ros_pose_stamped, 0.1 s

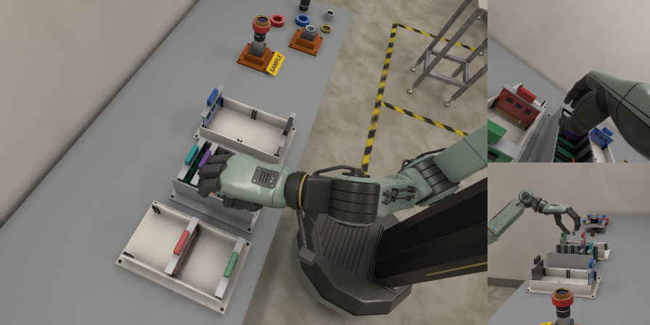R 572 390 159, 45 4 -89, 88 11 45, 33, tips 20 31 148, 27 83 150, 5 83 150, -16 83 145. Camera 470 584 698, 15 -47 -87, -89 -46 9
pose: {position: {x: 0.5721, y: 0.3898, z: 0.1595}, orientation: {x: 0.644, y: 0.728, z: 0.169, w: 0.160}}
gripper: {position: 0.0332}
thumb: {thumb_x: 0.0197, thumb_y: 0.0306, thumb_z: 0.1483}
index: {index_x: 0.0271, index_y: 0.0828, index_z: 0.1503}
middle: {middle_x: 0.0047, middle_y: 0.0830, middle_z: 0.1502}
ring: {ring_x: -0.0161, ring_y: 0.0828, ring_z: 0.1454}

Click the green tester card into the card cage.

pose: {position: {x: 0.5377, y: 0.4284, z: 0.1611}, orientation: {x: 0.654, y: 0.725, z: 0.159, w: 0.149}}
gripper: {position: 0.0334}
thumb: {thumb_x: 0.0198, thumb_y: 0.0303, thumb_z: 0.1484}
index: {index_x: 0.0271, index_y: 0.0823, index_z: 0.1503}
middle: {middle_x: 0.0047, middle_y: 0.0831, middle_z: 0.1501}
ring: {ring_x: -0.0161, ring_y: 0.0834, ring_z: 0.1454}
